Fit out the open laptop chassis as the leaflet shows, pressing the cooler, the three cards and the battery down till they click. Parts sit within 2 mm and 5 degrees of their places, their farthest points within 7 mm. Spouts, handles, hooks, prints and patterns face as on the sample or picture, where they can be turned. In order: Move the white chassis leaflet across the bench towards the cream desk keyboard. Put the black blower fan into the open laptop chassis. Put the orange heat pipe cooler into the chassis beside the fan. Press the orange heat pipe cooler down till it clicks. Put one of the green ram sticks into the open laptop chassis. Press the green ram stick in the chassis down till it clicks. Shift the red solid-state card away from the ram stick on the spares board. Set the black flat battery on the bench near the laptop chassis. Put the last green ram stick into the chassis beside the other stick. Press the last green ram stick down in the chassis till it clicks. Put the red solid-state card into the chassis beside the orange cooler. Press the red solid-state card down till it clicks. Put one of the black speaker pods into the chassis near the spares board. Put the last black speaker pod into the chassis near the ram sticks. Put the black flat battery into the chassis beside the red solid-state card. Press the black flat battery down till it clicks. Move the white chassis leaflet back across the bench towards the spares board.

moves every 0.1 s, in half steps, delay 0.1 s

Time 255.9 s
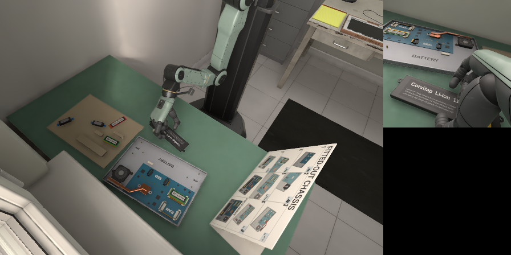C555 R491705379525592471432496427033t520520635i521593635m508552588r487549578e547699471

R500486500m500500501r500500501
hold
R500498500
hold
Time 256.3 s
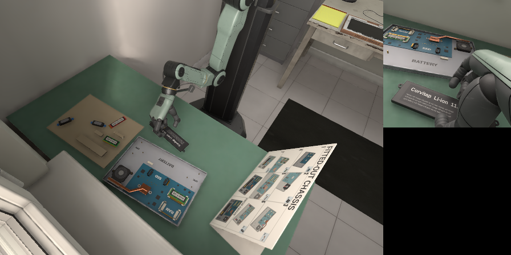C555 R491702379525592471432496427034t520520634i521593635m508553589r487548579e546699470

hold
R496494500t500501499i500499499
R489488499500498500500t502504494i501496495
R475482497500496500500t502507494i502493495
R457480493501494498500t501509496i501491497
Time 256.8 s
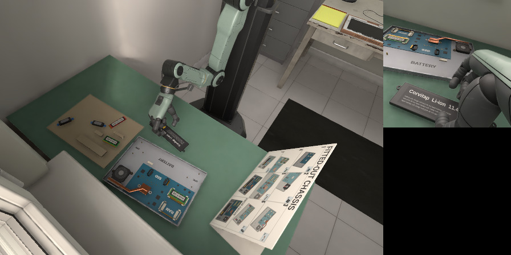C555 R488699379526592471433495426027t522524630i522588631m508553589r487548579e542699468

R439484488501492498500t500501500i500499499
R423488485501492498500t501504498i501496498m500500498r500500498
R412492484501490498500t500496500i500497500m500500501r500500501
R406494483498490499500t500501500r500500501
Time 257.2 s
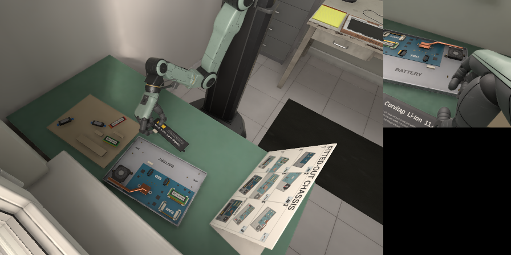C555 R472697375529592474438497421020t522528628i523582629m508553588r487548579e528694459

R406496483498490499500t500503501i500499501
R405498485501490498500t500505499i500497499m500500499r500500499
R404502483500490500500t500501500i500500501m499500500r499500500
R406504483500490500500i500500501r500500501
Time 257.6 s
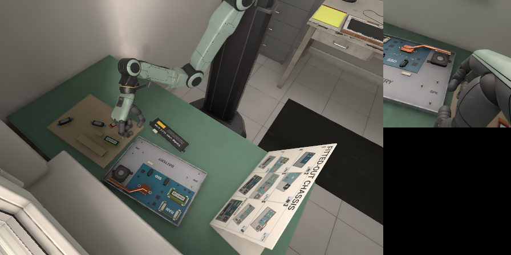C555 R450696372533591476446498416017t522531628i523580630m508553589r486548579e510685453

R411506486500492500500t500501501i500501501r500500501
R420510486500492500500t500501500
R437514487500494500500
R455518492499496502500
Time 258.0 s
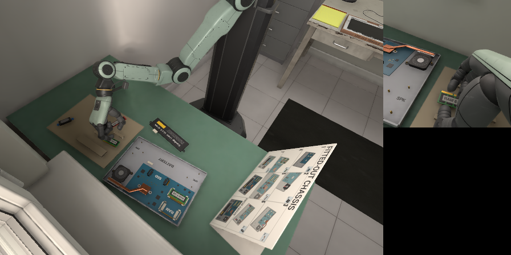C555 R433698369537591479452500412017t522531629i523581631m507552590r487548580e495674448

R476516495499498502500
R490512497
hold
hold
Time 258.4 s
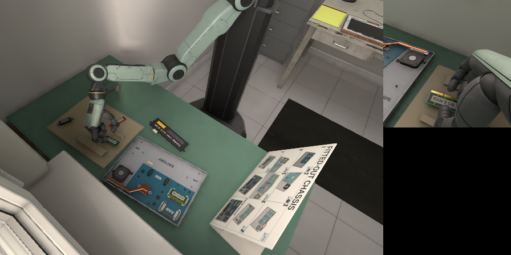C555 R429701368537591479453499412017t522531629i523581631m507552590r487548580e493672447

hold
R502502496
R503504490
R502506486498498499500
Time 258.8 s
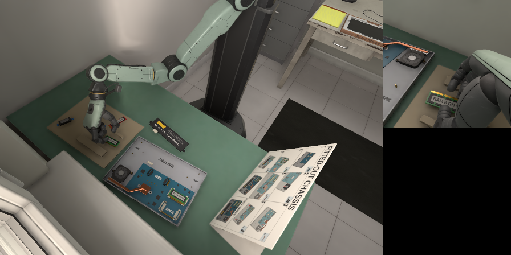C555 R430701367536591479452499412017t522531629i523581631m507552590r487548580e493672447

R502510486
R502516492
R502518496
R502518496
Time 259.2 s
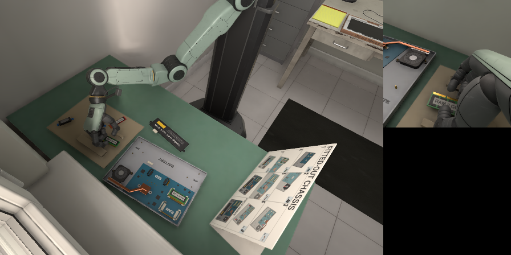C555 R430705365537590479453498412017t522531629i523581631m507552590r487548580e493672446

R501516498
R500512500
R500508500
R500504500
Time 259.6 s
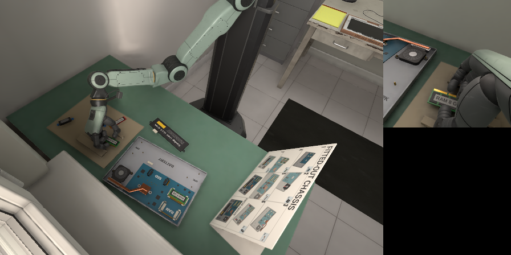C555 R430707365537591479453498412017t522531629i523581631m507552590r487548580e494672446

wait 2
Rt500503500i500496500
Rt500505500i500494500
hold
Rt500502500
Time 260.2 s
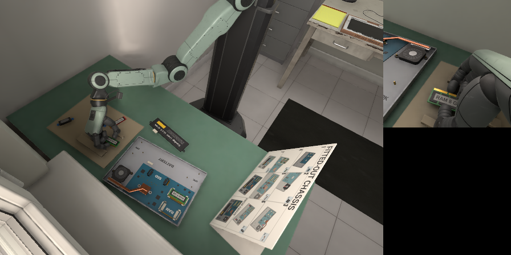C555 R430708365537591479453498412013t522533629i523578632m507552590r487548580e494672446

Rt500500499i501497498m500500499r500500499
Rt500503498i501495497m501500497r500500497
Rt501505498i501493497m501500496r500500496
Rm500500496r500500496
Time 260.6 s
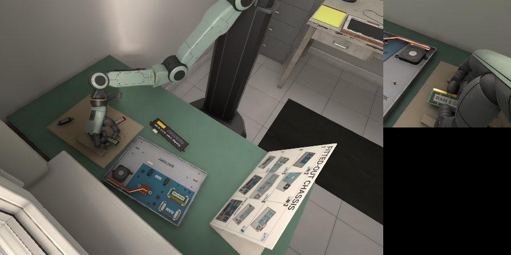C555 R430708365537591479453498412013t522533629i523577631m508552587r487548578e494672446

R500496500i501494497m500500496r500500496
R500490500m500500496r500500497
R500482500m500500496r500500497
R500476500t500505497m500500496r500501497
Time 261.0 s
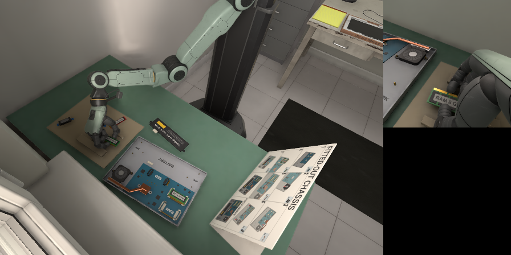C555 R430707365537591479453498412013t522533629i523577631m508553583r487549574e494672446

R500476500
R500480500m500500497r500501497
R500488500
R500494500i501494498m500501498r500501498
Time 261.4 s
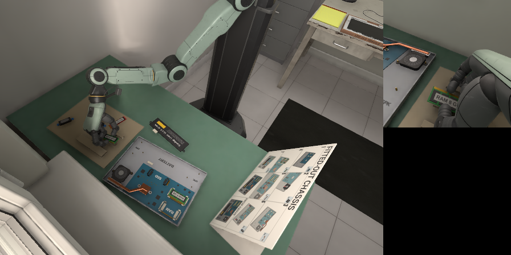C555 R430701365537591479453498412012t522533629i523577630m508553578r486550570e493671446

hold
Rt501505497m500501498r500502498
hold
R503496499
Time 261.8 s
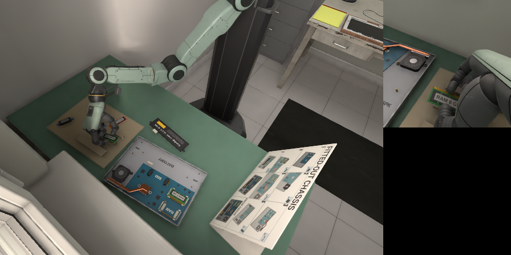C555 R430701365537591479453498412013t522534629i523577631m508554576r486552568e493671446

R507492499
R521488501
R539484503502500501500
R560484504
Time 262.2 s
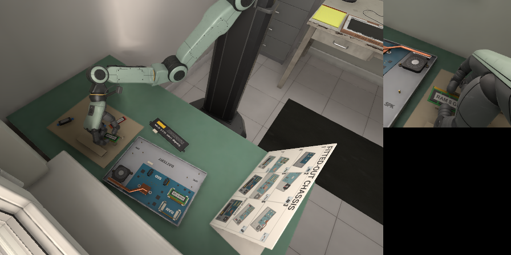C555 R433699365537591479453498412013t523534629i523577631m508554575r486552567e496674446

R578484504502502501500
R589488499
R597490491504500500500
R601492484
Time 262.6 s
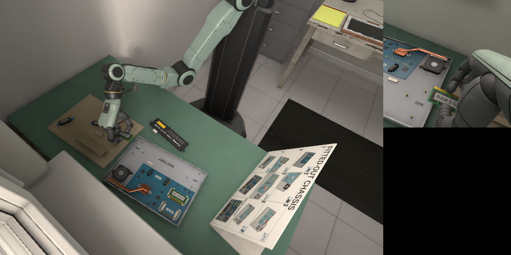C555 R451696366535592480452499412013t523534629i523577631m508554575r486552567e509683448

R601494475504498500500
R597498465
R591498455503500499500
R584498445502500501500
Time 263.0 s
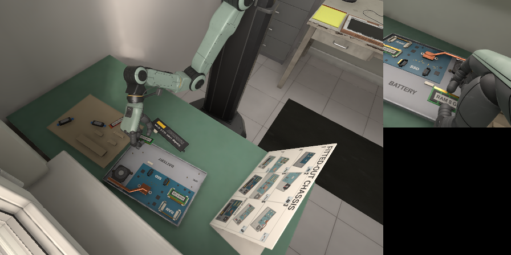C555 R473695359534592482452501412013t523534629i523577631m508554575r486552567e520688447

R579500434502500501500
R570500425503500499500
R560500418504500500500
R549504413
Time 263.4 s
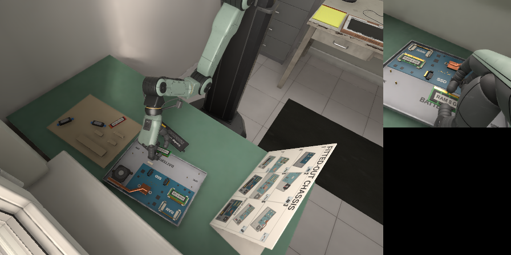C555 R490695344534593485452503412013t523534629i523577631m508554575r486552567e526686438

R538506407502502501500
R527506402501502503500
R517508400501502503500
R507512401501502503500
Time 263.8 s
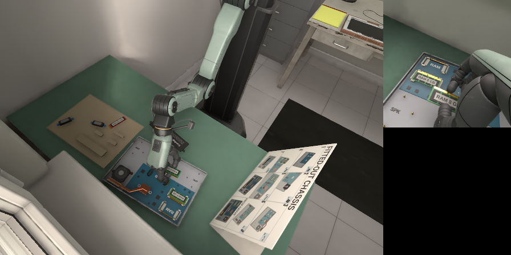C555 R498696323533594487451505413013t523534629i523577631m508554575r486552567e526679425

R498514403501502503500
R492516414501502503500
R488520428501502503500
R488524446
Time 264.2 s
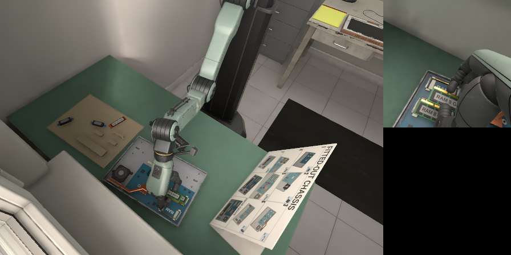C555 R498699304532594489451507413013t523534629i523577631m508554575r486552567e525670414

R491524464499502502500
R493520481
R497512492
hold
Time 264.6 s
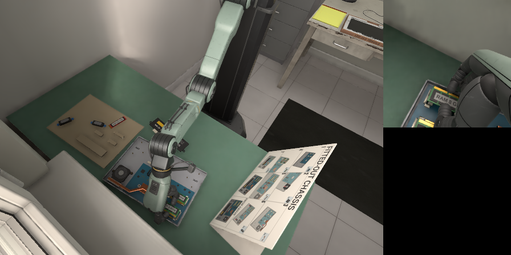C555 R496704295531594490450507414013t523534629i523577631m508554575r486552567e524663407

hold
hold
hold
R500502500500500504500
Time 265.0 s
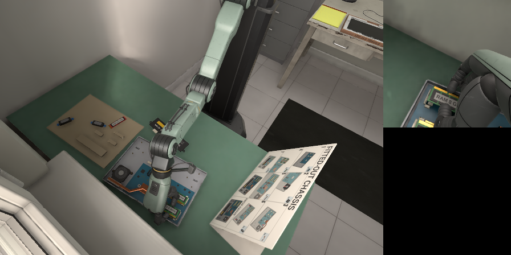C555 R496705295531595489450507414013t523534629i523577631m508554575r486552567e524663408

R502504501501500507500
R502506501500500504500
R500508500
R499508502499500502500
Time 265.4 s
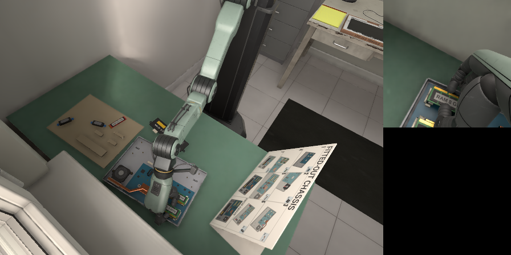C555 R496706295528596489450505414013t523534629i523577631m508554575r486552567e525664408

R500508500
R500506500
hold
R500502500
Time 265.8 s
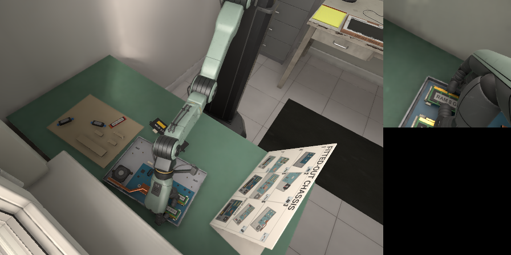C555 R496708295527596489450504414013t523534629i523577631m508554575r486552567e525665409

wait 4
Rt500503499i501497499
Rt499500500i500499500
Rt500499500i500501500
hold
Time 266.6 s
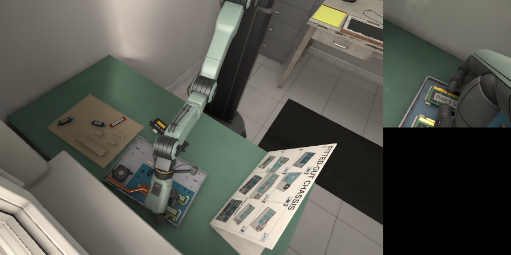C555 R496708295527596489450504414013t522533629i523577631m508554575r486552567e525665409

Rt500498500i499502500
hold
R500498500t500499500i499502500
R500492500t500501500i500502500
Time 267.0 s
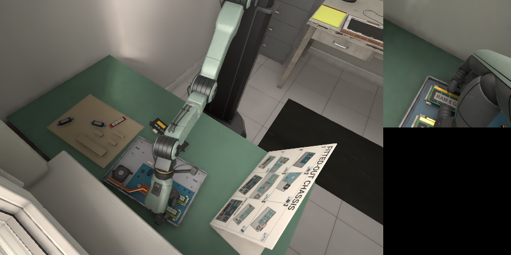C555 R496708295527596489450504414016t522531629i523579631m508554575r486552567e525665409

R497488496496500503500t500501500
R493486492488504507500
R491490487482506509500m500499506r500498505
R489498481481506511500m500498509r500496508
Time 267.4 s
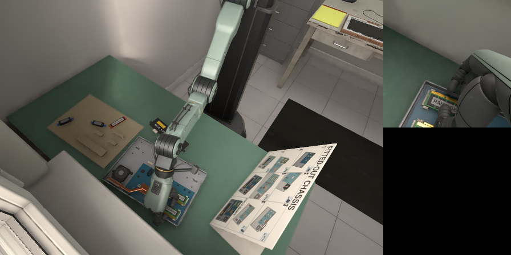C555 R495705293522596481448495415015t522532629i523580631m508553577r487551568e527667411

R489504481487506509500m500499510r500498509
R494512488494502504500m500500507r500499507
R498518495m500500505
R500530496m500500503r500500502
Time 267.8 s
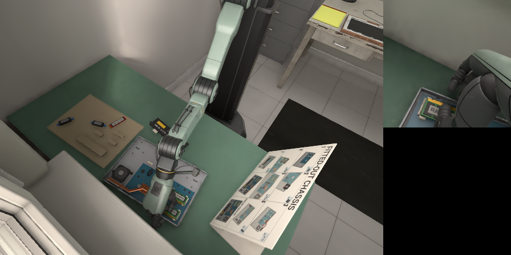C555 R493706290518595475446488417015t523532628i523580631m508552588r487549578e527668411

R503542495r500500501
R504552495
R504554495
Rt498497504
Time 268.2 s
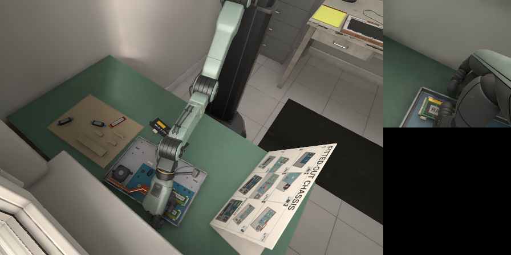C555 R493708290518595474446487417012t524535624i523580631m508552589r487549579e527667410

R503542499t497497505
R502526501t497496506
R499512502
R498500504t496494507
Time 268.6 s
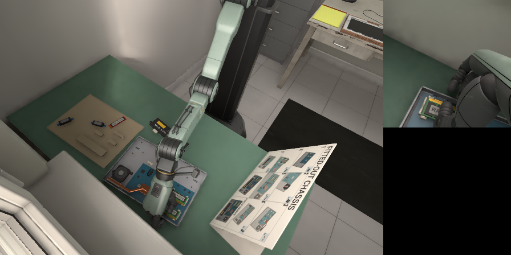C555 R493708290518595475446488417012t523535625i523580631m508552589r487549579e527668410

R495488515t496494507
R489480532t497494505
R488478539
R489482532t502502498
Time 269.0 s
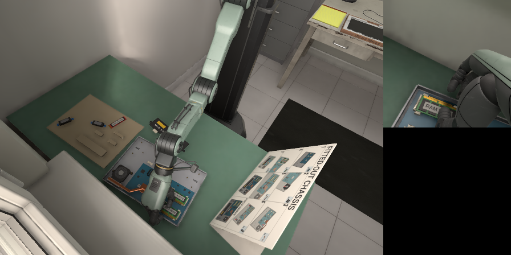C555 R491704295518595475446488417018t520529633i523580631m508552589r487549579e527672415

R493492519t502503496
R497500505500500500500
Rr500500501
R500500500
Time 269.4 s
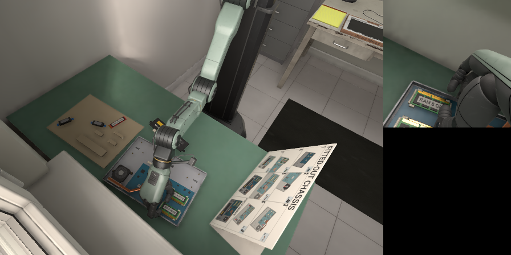C555 R490703298518595474446488417015t522532629i523580631m508552589r487548580e527673416

hold
R499496502500502500500t500503500i500497500
R498490504500506500500t501501499i500498499r500500499
R493482514501514498500t501505498i501495498m500500498r500500497
R483474530501522498500t500501500i500499500m500500501r500499500
